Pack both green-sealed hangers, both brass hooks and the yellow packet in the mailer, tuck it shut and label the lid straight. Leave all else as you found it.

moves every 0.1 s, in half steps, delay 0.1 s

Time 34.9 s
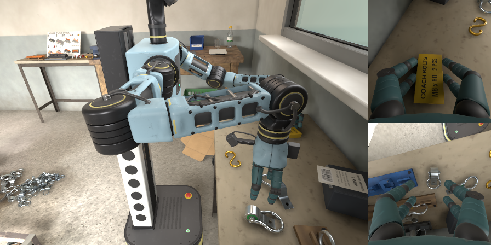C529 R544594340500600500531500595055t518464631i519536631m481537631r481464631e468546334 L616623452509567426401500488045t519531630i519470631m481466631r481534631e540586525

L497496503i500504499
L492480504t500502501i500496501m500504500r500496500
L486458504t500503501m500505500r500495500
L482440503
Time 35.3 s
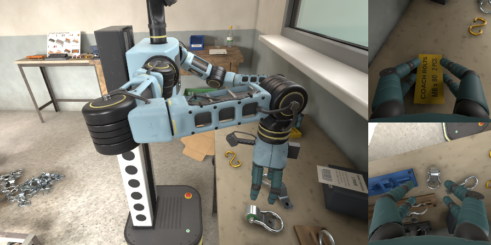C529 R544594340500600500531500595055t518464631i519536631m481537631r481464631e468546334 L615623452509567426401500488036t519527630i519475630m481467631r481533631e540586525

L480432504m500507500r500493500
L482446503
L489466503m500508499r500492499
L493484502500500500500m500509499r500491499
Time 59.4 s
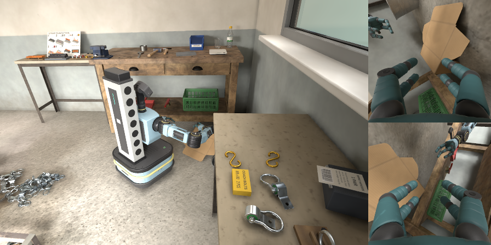C529 R521746658457542580463411527045t518470631i519531631m481530631r481469631e511702549 L464771721589534470483587547045t519530631i519469631m481470631r481530631e342730727

L545636528519494482500
L542628519518494484500
L537616507514496488500
L532606497510496492500
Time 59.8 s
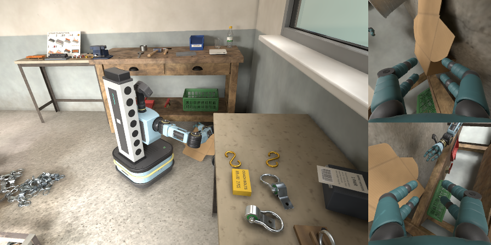C529 R521746658457542580463411527045t518470631i519531631m481530631r481469631e511702549 L472791726593527475491583555045t519530631i519469631m481470631r481530631e352749718

L529598489508496494500
L526588486
L519564488
L510538492
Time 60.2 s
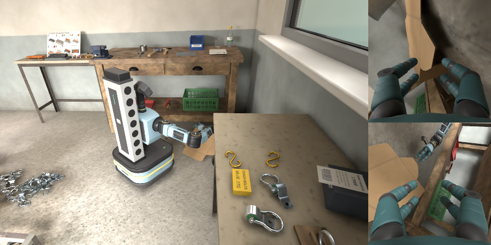C529 R521746658457542580463411527045t518470631i519531631m481530631r481469631e511702549 L477807725595524477494580559045t519530631i519469631m481470631r481530631e363759709

hold
hold
hold
hold
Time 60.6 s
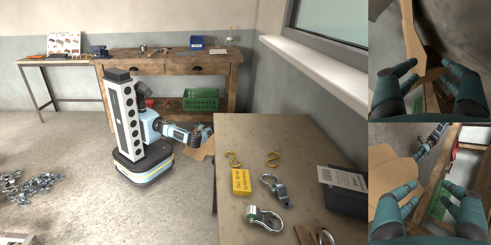C529 R521746658457542580463411527045t518470631i519531631m481530631r481469631e512702549 L478811724595524478494580560045t519530631i519469631m481470631r481530631e366761706

hold
hold
L501498501
hold
L501498501
L501498501
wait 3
L514496494498504493500t500498500i500503500m500503500r500497500
L526494486497508489500t500494499i500508499m500508499r500492499
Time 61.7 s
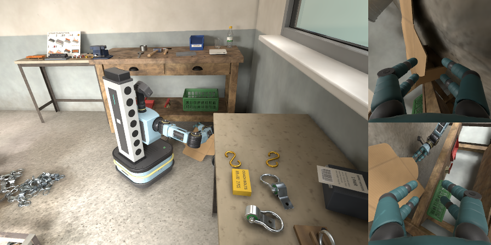C529 R521746658457542580463411527045t518470631i519531631m481530631r481469631e512702549 L479811724595524478493580560045t519530631i519469631m481470631r481530631e367761706

L537492480494510486500t500495500i500505500m500505500r500496500
L544492478494510486500t500498500i500503500r500497500
L546492477494510486500t500494499i500509498m500509498r500491498
L544494478494510486500t500498500i500503500m500503500r500498500e570504480
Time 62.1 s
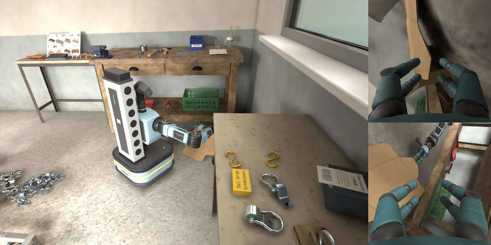C529 R521746658457542580463411527045t518470631i519531631m481530631r481469631e512702549 L483810722595518474501582558035t519526631i519475631m481475631r481525630e373762705

L532496483t500501501i500499501m500498501r500501501e554502482
Li500496501
L508498494t500502500r500503501
Lt500494500i500504500m500505500r500496500
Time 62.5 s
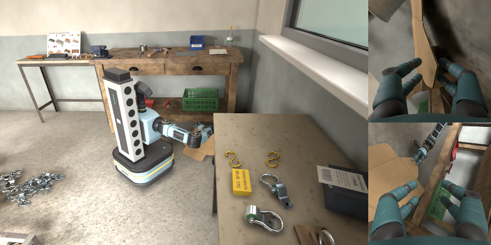C529 R521746658457542580463411527045t518470631i519531631m481530631r481469631e511702549 L489809719594511469508583556032t519525631i519477631m481476631r481524631e382762702

Lt500494500
Lt500495500r500495500
Lt500494500i500504500m500505500r500495500
Lt500495500i500504500m500505500r500496500
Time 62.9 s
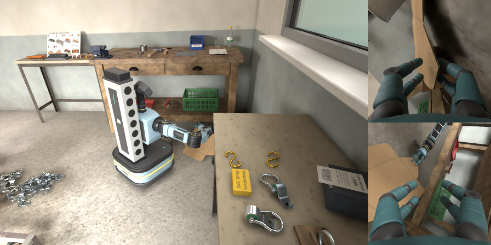C529 R521746658457542580463411527045t518470631i519531631m481530631r481469631e512702549 L490809719594511469508583555024t519520631i519480631m481480631r481520631e383762702

Lt500495500i500504500m500505500r500495500
Lt500494500i500504500m500505500r500495500
Lt500495500i500504500m500505500r500496500
Lt500494500i500504500m500505500r500495500
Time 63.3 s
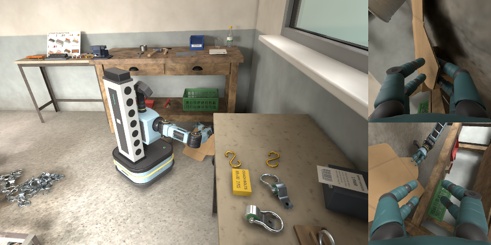C529 R521746658457542580463411527045t518470631i519531631m481530631r481469631e512702549 L490809719594511469508583555013t519513631i519484631m481486631r481515631e383762702

Lt500494500i500504500m500505500r500495500
Lt500494500i500504500m500505500r500495500
Lt500499499i500504500m500503500r500495500
Li500504500m500500499r500495500
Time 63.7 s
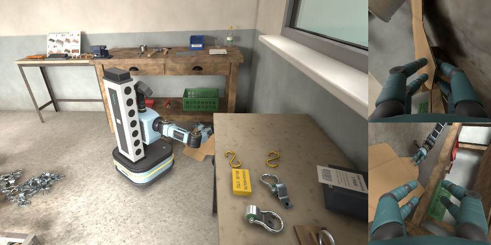C529 R521746658457542580463411527045t518470631i519531631m481530631r481469631e512702549 L490809719594511469508583555002t519507632i519489631m481490632r481509631e382762702

Li500505500m500500499r500498500
Lt500495498i500503498m500506497r500496498
Lt500491497i500509496m500513495r500490495
Lt500487495i500514492m500518492r500485492
Li500515492r500485492
hold
Li500514493
L496498502
L482496505
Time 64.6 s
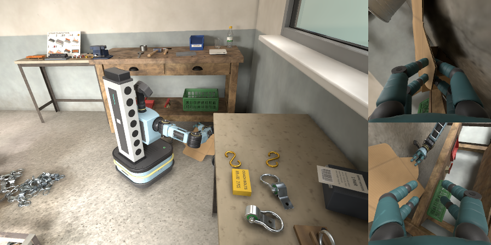C529 R521746658457542580463411527045t518470631i519531631m481530631r481469631e512702549 L490809719594511469509583556000t519506631i519492630m481492631r481506631e383762702

L465492509500502500500
L451490512
L441488514
L427492518500502500500
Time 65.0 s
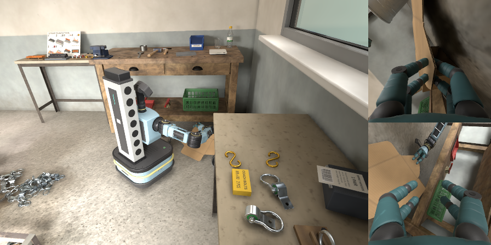C529 R521746658457542580463411527045t518470631i519531631m481530631r481469631e512702549 L484808720594511468509583556000t519506631i519492630m481492631r481506631e378762702

L412494523
L402496524499504499500e425492511
L396496525
L395498526500504497500e434490502
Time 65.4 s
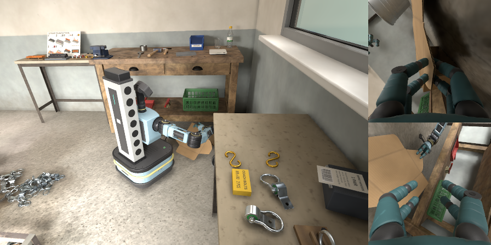C529 R521746658457542580463411527045t518470631i519531631m481530631r481469631e512702549 L471808723594511467509583555000t519506631i519492630m481492631r481506631e367762703

L394498525501504499500e437492494
L394498525501506499500
L396498525
L402500524
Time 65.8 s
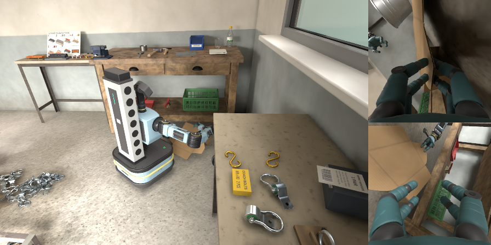C529 R521746658457542580463411527045t518470631i519531631m481530631r481469631e512702549 L455807728593511465511582556000t519505631i519491630m481492631r481506631e356761703

L412504523500504500500e464492495
L424508518e476496494
L437510516
L458508510
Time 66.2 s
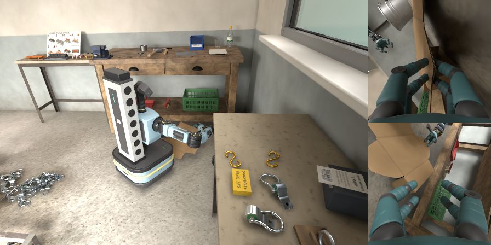C529 R521746658457542580463411527045t518470631i519531631m481530631r481469631e512702549 L441808731593511464512582555000t519506631i519492630m481492631r481506630e350759702

L476504505
L490502502
hold
hold
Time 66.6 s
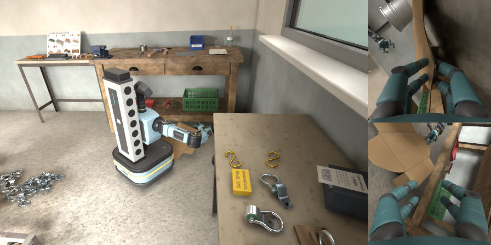C529 R521746658457542580463411527045t518470631i519531631m481530631r481469631e512703549 L437809732592511464512582555000t519506631i519492630m481492631r481506630e348759702

hold
R496534496499496489500
R492568490499492477500
R490598488500490467500
R488608486500488465500
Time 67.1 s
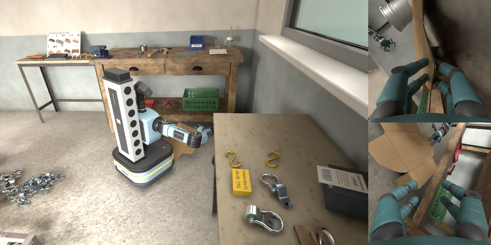C529 R521752658458545579457413526045t518470631i519531631m481530631r481469631e512703549 L437809732592511463512582555000t519506631i519492630m481492631r481506630e349759702

R488612486498488463500
R488614486498488463500
R487614485498486463500
R487614485500486462500
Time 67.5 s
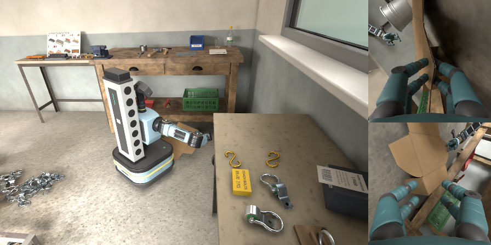C529 R519770656462552576440423522045t518470631i519531631m481530631r481469631e513705551 L437809732592511463512582555000t519506631i519492630m481492631r481506630e349759702

R487612485500488465500
R488610486501490466500
R490602488506494476500 Li500515493m500516493r500485492
R491592492509496487500
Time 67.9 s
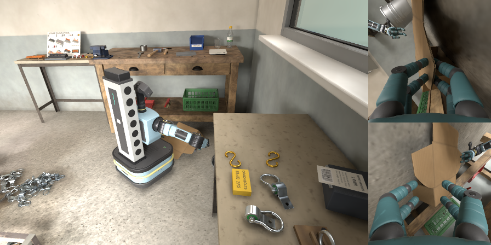C529 R518787654467558575425436517045t518470631i519531631m481530631r481469631e515708555 L437809732592511463512582555000t519506631i519492630m481492631r481506630e349759702

R490574499513498498500e498558517
R493556502516502506500e483568501
R494542500517504511500e471576490
R499538499521508516500e463580488
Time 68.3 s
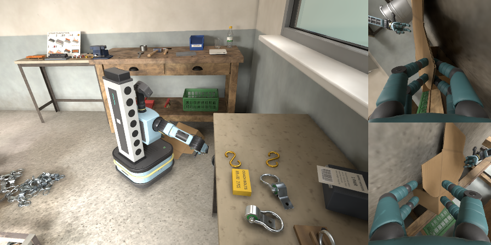C529 R516799654467553578424436512045t518470631i519531631m481530631r481469631e516716558 L437809732592511463512582555000t519506631i519492630m481492631r481506630e349759702

R499544499524510522500e454592494
R499550499528512528500e446606505
R497556500531512531500e440614518
R496548499530510527500e443600524
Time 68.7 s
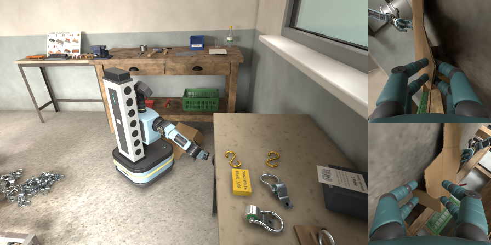C529 R516805654465538585433426505045t518470631i519531631m481530631r481469631e510730558 L437809732592511463512582555000t519506631i519492630m481492631r481506630e349759702

R496534499521508519500
hold
hold
hold
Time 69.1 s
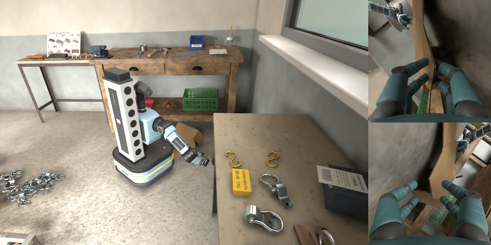C529 R515810654465525590441419499045t518470631i519531631m481530631r481469631e503743561 L437809732592511463512582555000t519506631i519492630m481492631r481506630e349759702

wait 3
R500498500
hold
R503498500
hold
hold
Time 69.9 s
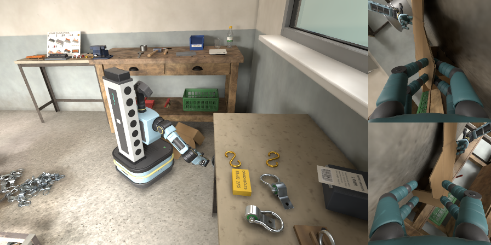C529 R515810654465525590441419500045t518470631i519531631m481530631r481469631e502743561 L437809732592511463512582555000t519506631i519492630m481492631r481506630e349759702

R500500500
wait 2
R492500515506496503500t500502500i500497500m500498500r500503500
R484500529512492505500t500505499i500491498m500492499r500509499e486534528
R476500541516490506500t500505500i500495500m500495500r500505500e478546539
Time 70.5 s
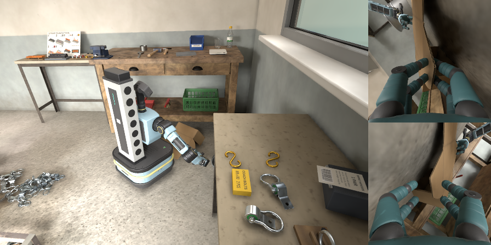C529 R515810655465524590442419499044t518470631i519530631m481530631r481469631e502744561 L437809732592511463512582555000t519506631i519492630m481492631r481506630e349759702

R474498544516488506500t500502500i500496500r500503500e472548542
R471496544516490506500t500507499i500490498m500490498r500510498e472544542
R472494542513490506500t500502500i500497500m500497500r500504500e475540539
R479496529t500499501i500502501m500502501r500498501
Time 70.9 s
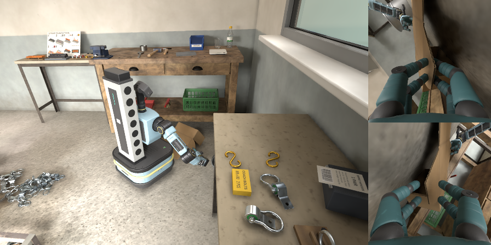C529 R511810661459515590445417489031t518475630i519523630m481523630r481476631e499751567 L437809732592511463512582555000t519506631i519492630m481492631r481506630e349759702

R487496518506496503500t500497501i500505501r500495501
hold
Rt500505500i500495500m500495500r500505500
Ri500495500r500505500
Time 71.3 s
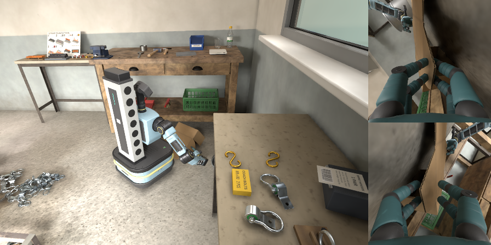C529 R509810665456511589447417484033t518475631i519524631m481524631r481475631e497754571 L437809732592511463512582555000t519506631i519492630m481492631r481506630e349759702

Rt500505500r500505500
Rt500505500i500495500m500495500r500505500
Rt500505500i500495500m500495500r500505500
Rt500505500i500495500m500495500r500505500
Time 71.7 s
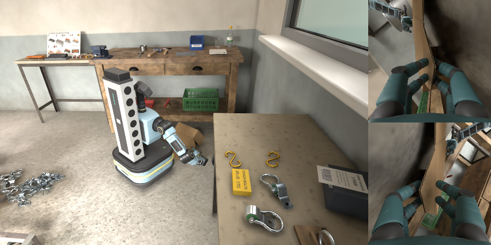C529 R509809665456511589447417483021t518481631i519519631m481518631r481481631e496754571 L437809732592511463512582555000t519506631i519492630m481492631r481506630e349759702

Rt500505500i500495500m500495500r500505500
Rt500505500i500495500m500495500r500505500
Rt500505500i500495500m500495500r500505500
Rt500505500i500495500m500495500r500505500
